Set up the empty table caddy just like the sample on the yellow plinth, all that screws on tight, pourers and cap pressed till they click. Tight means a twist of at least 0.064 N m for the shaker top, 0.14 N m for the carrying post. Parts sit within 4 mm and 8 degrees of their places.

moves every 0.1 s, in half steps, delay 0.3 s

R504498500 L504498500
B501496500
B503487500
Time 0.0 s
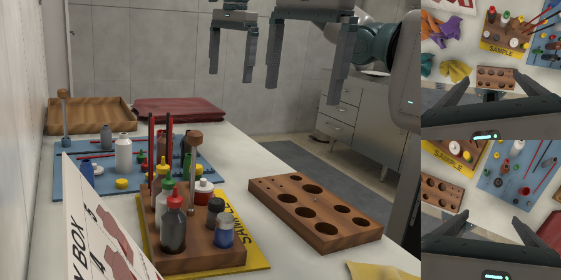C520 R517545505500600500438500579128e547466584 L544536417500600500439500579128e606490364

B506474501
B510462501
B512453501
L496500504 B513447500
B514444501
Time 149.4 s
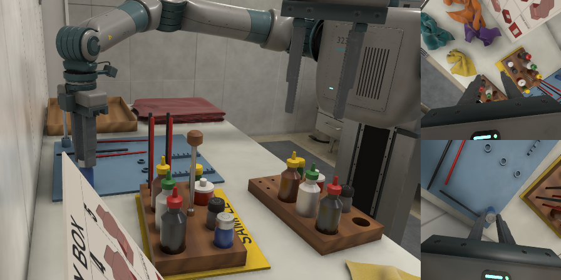C520 R434591451500600500573500432032e472504526 L540535383499600500402499520057e624468365

R502494504
R503472504e504480497
R514432502502496500500
R527390495500490500500
R547364492500482500500
R564354488500474500500
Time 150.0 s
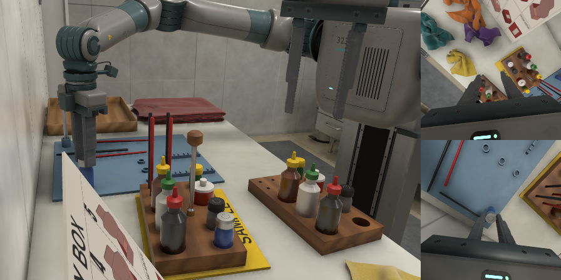C520 R434588452500600500573500432032e472501527 L539535382500600500402500520057e624468365

R574352485500470500500
R579354483500468500500
R579354483500468498500
R581356483502466498500e532426488
R581364483502466498500
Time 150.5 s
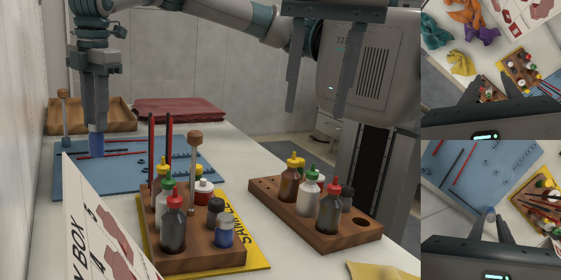C520 R444563449500600500582500443032e475485530 L540535383499600500402499520057e624468365

R581378483500466500500
R591408481500462500500
R603440478500456500500 L502500504
R624470473500448500500 L496510514508498497500
R641488469500442498500 L493524527521494494500
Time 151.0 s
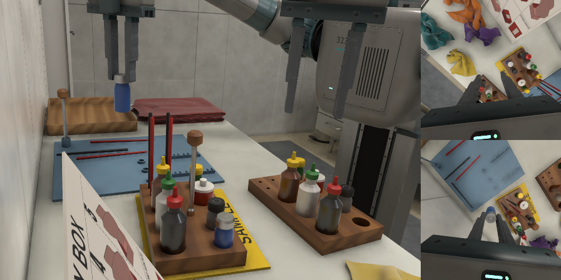C520 R460536445500600500593500464032e481471529 L540535382499600500402499520057e624468365

R645500467500440498500 L482550552543488493500
R639514468500442498500e515494458 L473574577566482490500
R622544472500448498500e509508457 L462590598584478490500
R610574477500454498500 L457598610596474491500
R601602480500458498500 L452598613599472496500
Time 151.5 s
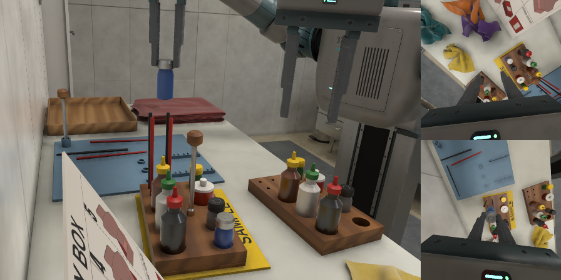C520 R486531439499600500600501501032e484467524 L538540388502599514401500517057e620476363

R597616481500460498500 L450596613601470498500e483682472
R595622481500460498500 L449590607598472502500e488688482
R591616483500462500500 L452582597592474505500e493686495
R574594487498470500500 L461564576574478507500
R554566490498478500500 L471544553554482506500
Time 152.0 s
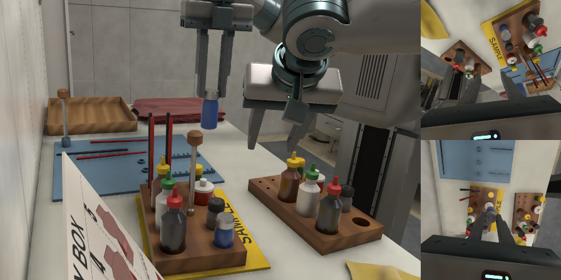C520 R508548434500600500595500533032e484474514 L528560409499569572400500499057e614508356

R531536498 L484524530532488506500
L492510517
hold
hold
hold
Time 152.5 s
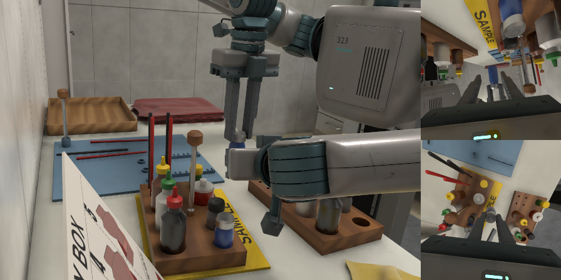C520 R520564431499600500587500549032e484480507 L522571421487533594401500486057e614530357

hold
hold
R500498502
hold
hold
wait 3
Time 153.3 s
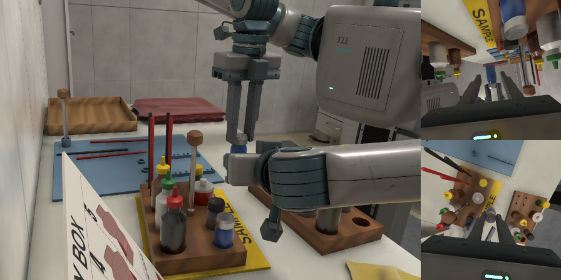C520 R520564431500600500587500549032e484481507 L522571422486531594401500485057e614531357

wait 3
L500502518
L496506534
L491514555
L490518565
L490518565
L493514556
L495510538e481504508
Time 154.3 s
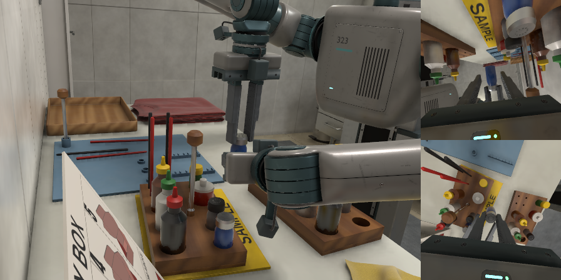C520 R520564431500600500587500549032e484481507 L520573428486531594401500486057e613533358

L499504522500500500473
hold
hold
L502498502
R500498502500502500500
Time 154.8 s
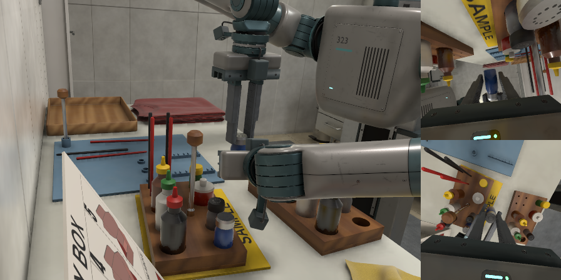C520 R520564431500600500587500549032e484481506 L519575436486531594401500486033e611533359

R500498502500512500500
R500498502500526500500
R500498502500550500500
R500498502500572500500e508482499
R500498502500586500500
R500498504500590502500
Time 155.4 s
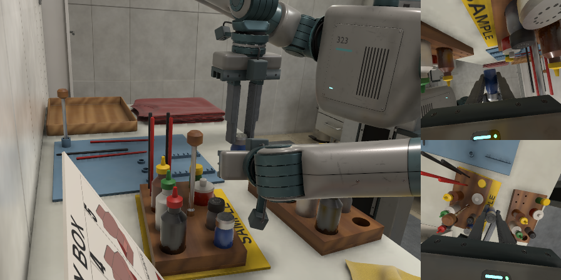C520 R520564431500600500592500538032e485480506 L519575436487531594401500486033e610533359

R500498504500576502500 L500498502500500500507
R500498504500558502500 L500498500500500500506
R500498504500536502500
hold
R502498502500508500500
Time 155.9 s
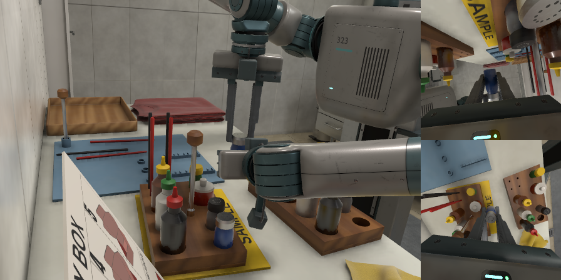C520 R520564431500600500599500485032e486476507 L519575436487531594401500487033e610533359

hold
hold
hold
hold
hold
hold
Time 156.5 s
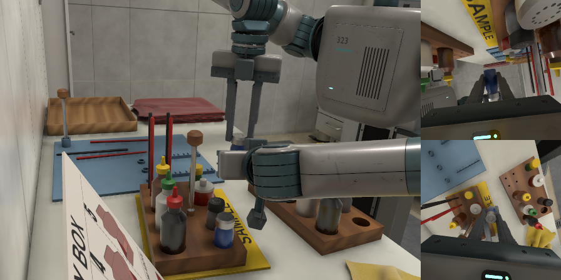C520 R520564431500600500597500477032e487475506 L519575436488531594401500487033e610533359

R502498502500502500500
hold
hold
L500498502500498500524
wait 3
L502498502
L503494492
L505490478
L507482455
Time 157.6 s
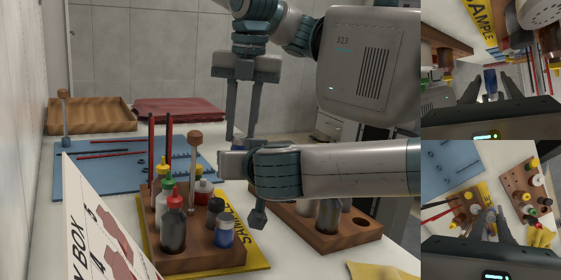C520 R520565431500600500597500476032e487475506 L519575436487531594401500486057e610533359

L511476439
L511476439
L508478449498500500500
L507478459490500499500
R503496504 L507472461476500497500
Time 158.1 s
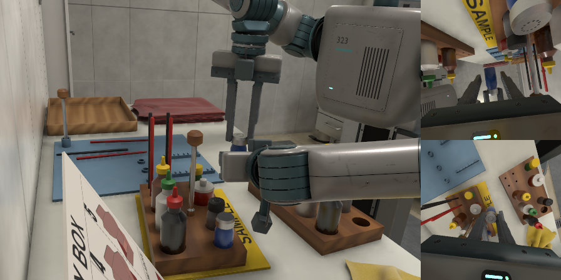C520 R520565431500600500597500476032e487475506 L520573428487531594401500486057e613532358

R514490502500498500500 L513456443454500495500e507394489
R530482500 L518436420432500492500e505348495
R561466493500496500500 L521420394417500488500e505322505
R590450489500496500500 L524408380407500487500e500312520
R613438483500494500500 L526402370401500486500e496314536
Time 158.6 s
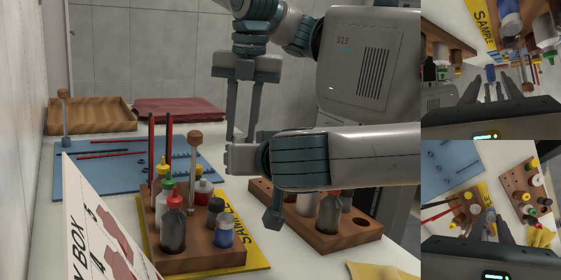C520 R521564431500600500597500477032e488475506 L522567417487546588401500486057e615518356

R627434481500494500500 L526398366399500486500e492320549
R635442482500492500500 L524396368401500486500
R641454481 L523398376407500487500
R641474481500494500500 L518414399425500489500
R637496480498494498500e577484429 L513436427445500491500
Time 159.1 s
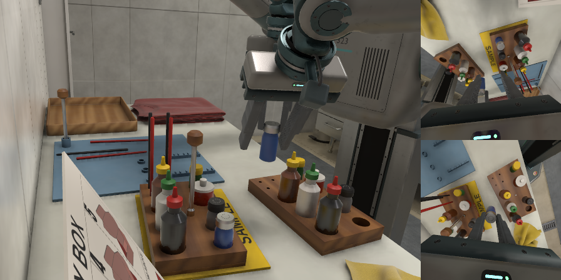C520 R541554427500600500598500480032e498466496 L527549392493590543401499486057e617481362

R623526483498494498500 L507464459466500494500
R607554485498494498500 L504482480
R594584487
R588604488500496500500
R580616491500496500500
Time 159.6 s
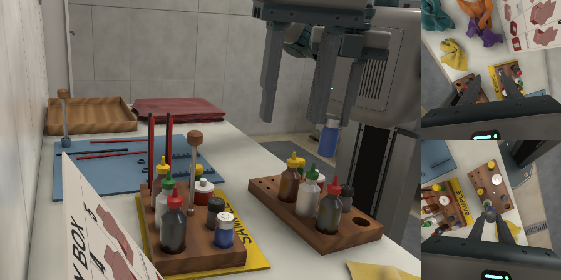C520 R568552423500600500599500484032e514462482 L530535375499600502401499486057e615466369

R569614494
R549594496
R528566499498498500500
R512538501
hold
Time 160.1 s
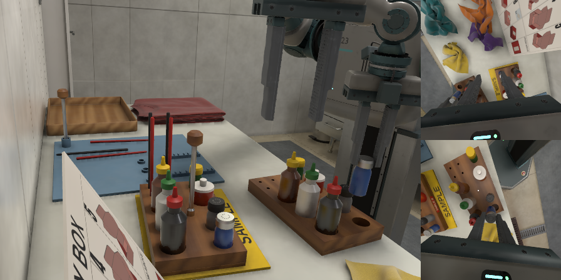C520 R584574420500600501599501487032e525473467 L530535374500600500401500486057e615466369

L500498504
hold
hold
hold
hold
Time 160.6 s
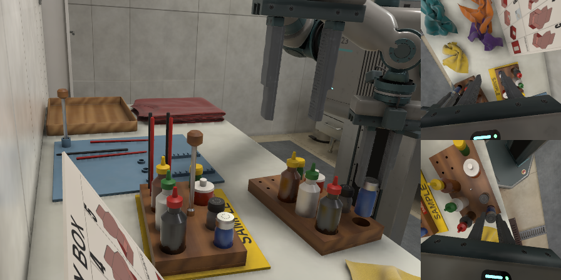C520 R587580420500600500599500488032e526476465 L530535375500600500401500486057e615466369

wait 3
R502510502496500500500
R502522500494500499500
R502532502
R502532500
R500532502
R500530502
R500528502
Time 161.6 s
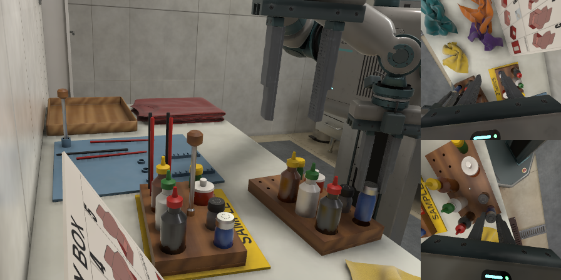C520 R587584420500600498599500488032e526477464 L530535375500600500401500486057e615466369

R500524502
R500516502
hold
hold
hold
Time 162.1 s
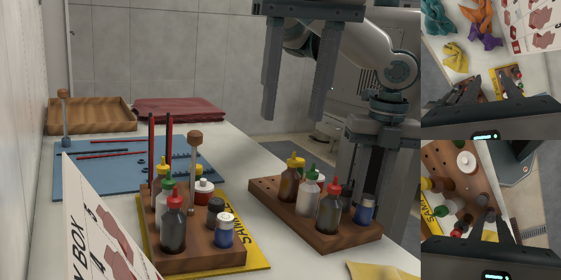C520 R587590420500600498599500488032e526481463 L530535375500600500401500486057e615466369

R502500504498500500514
R502500502498500500512
hold
hold
R500490504
R500472504
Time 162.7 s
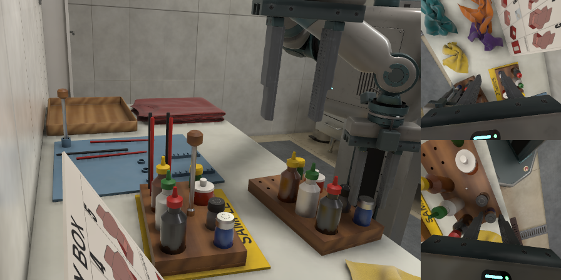C520 R587591420500600497599500488044e526481463 L530535375500600500401500486057e615466369

R493446507500498500500
R480418512500494500500
R459396525502488500500e459444554
R433384538502480500500
R411392550500472500504
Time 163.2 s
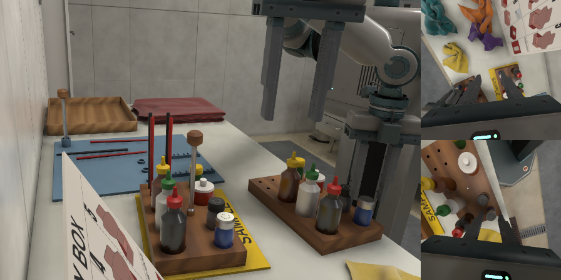C520 R586584420500600497599500489044e525477465 L530535374500600500401500486057e615466369

R394414560500466500500
R381442566502462500500
R369466571502460500500
R360480576502458500500
R354486579502456500500e394524628
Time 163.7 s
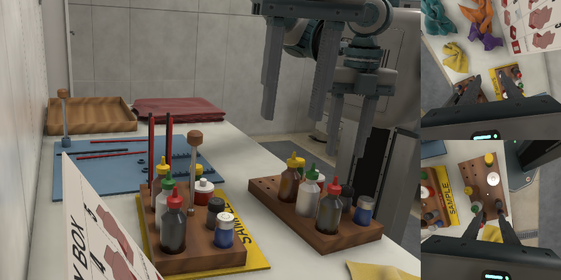C520 R568565429501600497600500508048e508467484 L530535375500600500401500486057e615466369

R351488583502454502500
R353490583502454502500
R353490581502454502500
R353490581502454502500e433538639
R354488579502454500500e445538638
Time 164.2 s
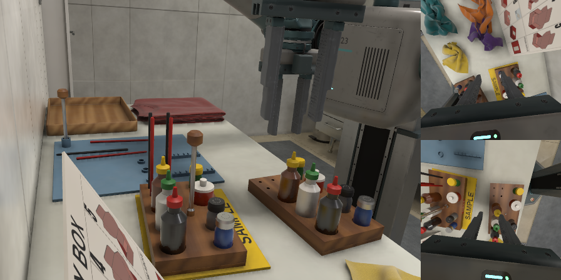C520 R539562445501600497592500538048e487472510 L530535375500600500401500486057e615466369

R353488581502456500500e456538636
R353490581502456500500e464540631
R351490581502454502500e473540624
R352490579502454502500e480540614
R354488579502454502500e487538605
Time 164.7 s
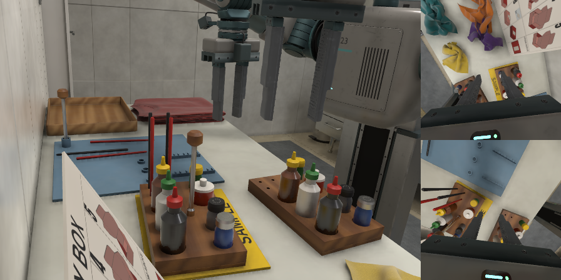C520 R509560460502600498576500565048e475479539 L530535375500600500401500486057e615466369

R354488579502454502500e493534596
R354488579500454502500e498532586
R352488579500454502500e499532574
R352488579500454502500e501528561
R352488577502454502500
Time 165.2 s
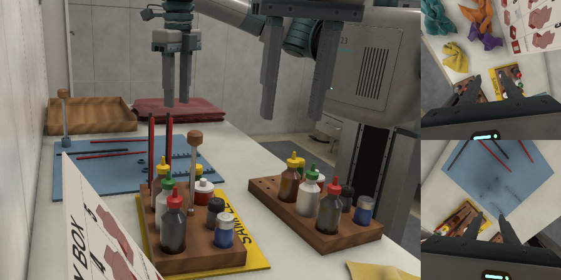C520 R478558476502600499551500586048e473487562 L530535375500600500401500486057e615466369

R352488577502454504500
R352488577502456504500
R354486577500456504500
R354488577500454504500e498510502
R352486577500454504500
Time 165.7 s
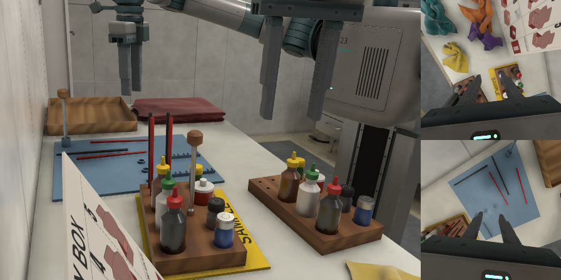C520 R448556492502600500521500598048e473492574 L530535375500600500401500486057e615466369

R352486575500454504500
R352486575500454504500
R363490568502458504500
R380498560502462504500
R410508544502472504500
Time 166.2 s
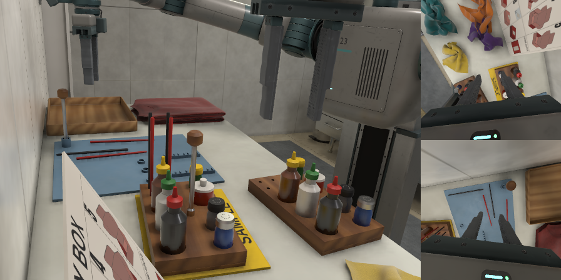C520 R418554508502600499489501599048e472495573 L530535375500600500401500486057e615466369

R440520529502480504500
R468522514
R485514504
hold
hold
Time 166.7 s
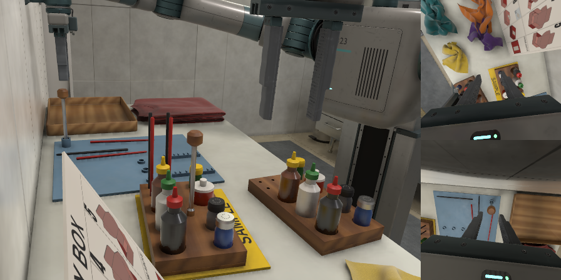C520 R399557518501600500470501595048e470498565 L529535375500600500401500486057e615466369

hold
hold
hold
hold
hold
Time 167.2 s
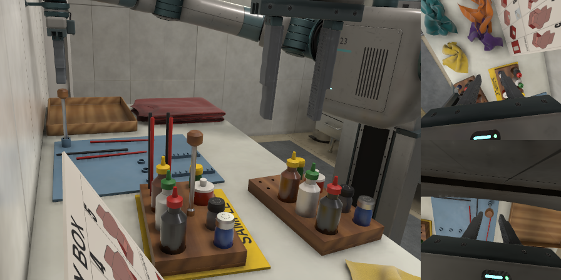C520 R398558518500600500469500595048e470498564 L530535375500600500401500486057e615466369

hold
R506496497
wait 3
R504508497
R507520493
R507536493
R504544497
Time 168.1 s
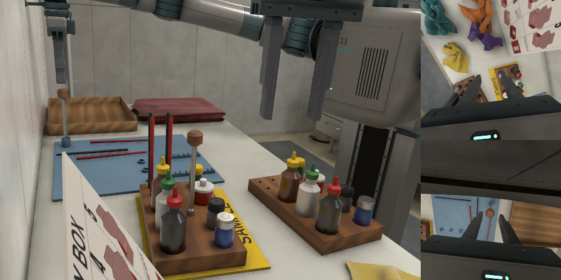C520 R399558517500600500469500595048e470498564 L530535375500600500401500486057e615466369

R504546498
R504540500
R504526500
hold
hold
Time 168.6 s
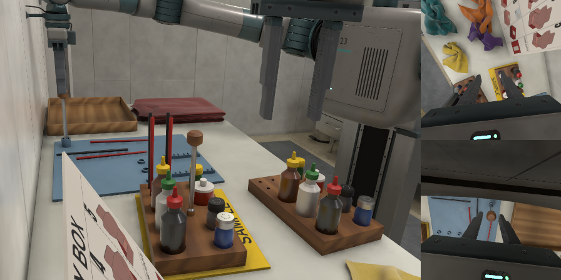C520 R399566516500600500469500595048e470502565 L529535375500600500401500486057e615466369

R504498500500500500460
R504496500500500500460
R504496500500500500467
hold
hold
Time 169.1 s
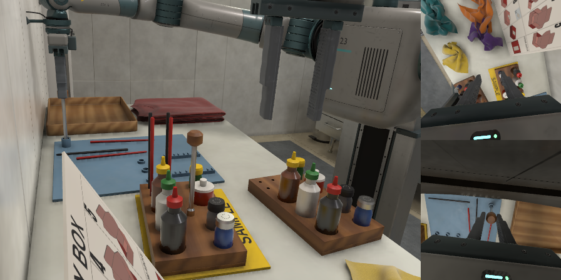C520 R399568517500600500469500595029e470503565 L530535375500600500401500486057e615466369

hold
R504480500
R504460498e502478484
R506426497
R513406495500496500500
R529406489500490500500
R551424478500482500500
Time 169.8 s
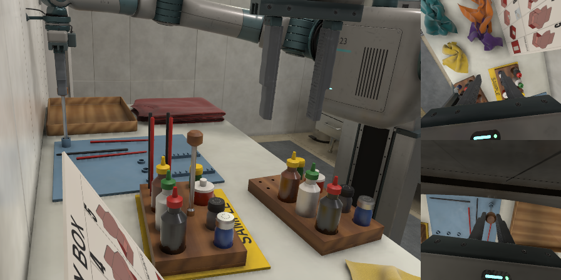C520 R399564516500600500469500595029e470500565 L529535375500600500401500486057e615466369

R587446462500472500500
R617460450500462500500
R638466440500454500500
R649468435500450498500e509484527
R653470432500450498500e508482515
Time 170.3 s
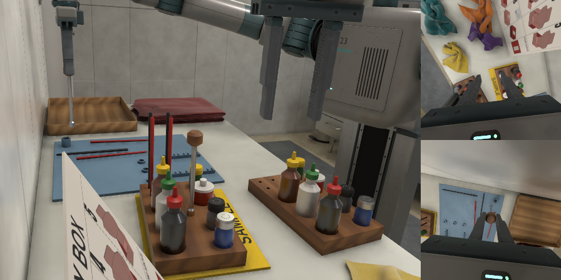C520 R410549511499600500456500590029e472493570 L529535375500600500401500486057e615466369

R655472432500450496500e506480503
R655472432500450496500e503480490
R655470432500448496500e500482480
R655470432500448498500e500478470
R655470432500448498500e499476460
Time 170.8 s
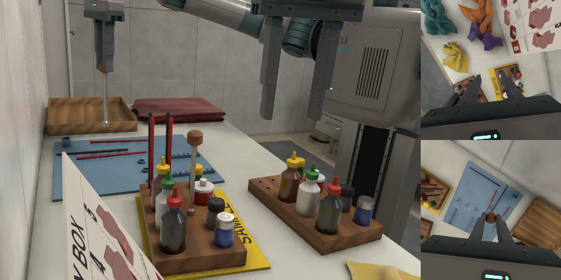C520 R440544498499600500428499570029e474489575 L530535375500600500401500486057e615466369

R653470432500448498500e500468448
R653472432500448498500
R653472432500448498500
R653472430498448498500
R655472430498448496500e507462410
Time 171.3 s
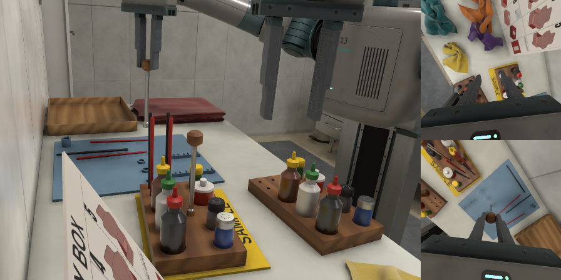C520 R470538484499600501408499539029e474484568 L530535375500600500401500486057e615466369

R655472432500448496500
R655470432500448498500
R655472432500450498500e522460384
R655472430500450498500e529460379
R653472432500448498500e537460376
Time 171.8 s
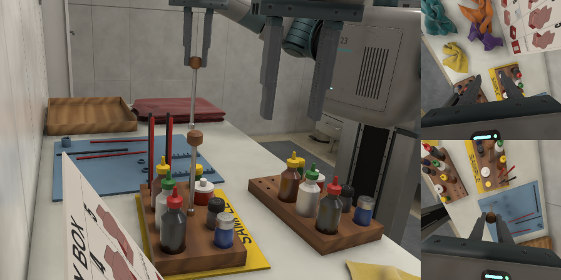C520 R501533470499600500400499504029e476476550 L530535375500600500401500486057e615466369

R653470432500448498500e545462373
R653472432498448498500e552466371
R653474432498448498500e560470368
R651480433498450498500e566476369
R638494440500454498500e565488379
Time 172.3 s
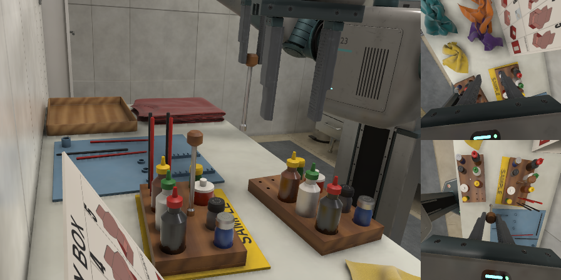C520 R531527456499600501405499469029e484467525 L530535375500600500401500486057e615466369

R621516450500460498500e557502392
R598552459500468498500
R578588469498474500500
R561616475498478500500e515562423
R549626482498482500500e508570432
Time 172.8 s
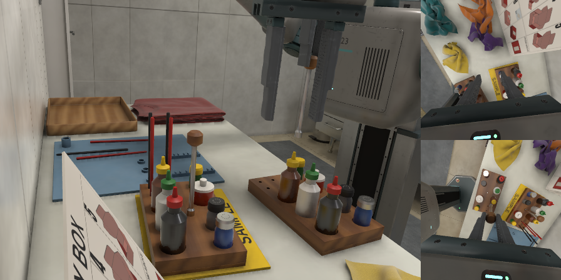C520 R558528443500600501419500441029e497464501 L530535374500600500401500486057e615466369

R534608488e504560450
R521582496498494498500e498548469
R510546501
hold
hold
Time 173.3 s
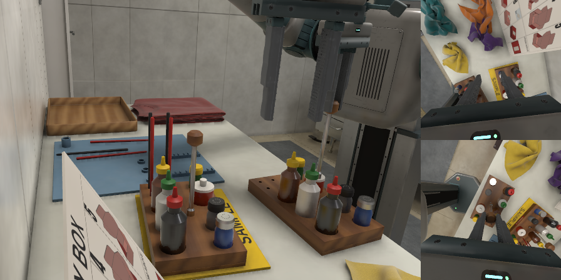C520 R568551439500600500426500432029e499475488 L530535374500600500401500486057e615466369

hold
hold
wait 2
R500500504
R497500506
hold
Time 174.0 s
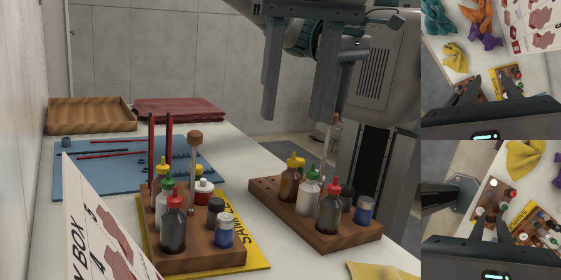C520 R568553439500600500427500432029e499477487 L530535375500600500401500486057e615466369

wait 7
R500500504
R500512502
R498524502
R500532500
R500534502
